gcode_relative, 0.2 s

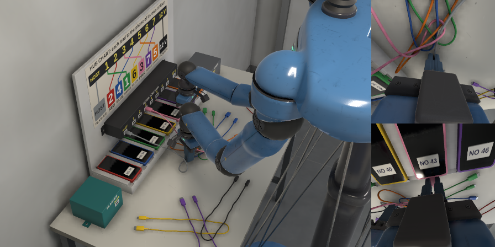R 555 -289 834, 0 0 -100, 0 -100 0, 11. L 454 -107 801, 0 0 -100, -85 53 0, 3. Base. Camera -89 1055 2106, 33 -68 -66, -90 -44 1

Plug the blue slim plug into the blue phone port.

T1 G91 G1 X0.0 Y0.0 Z0.0 A0.0 B0.0 C0.0 S0.3
T2 G91 G1 X-4.0 Y4.5 Z9.6 A0.0 B0.1 C1.5 S5.0
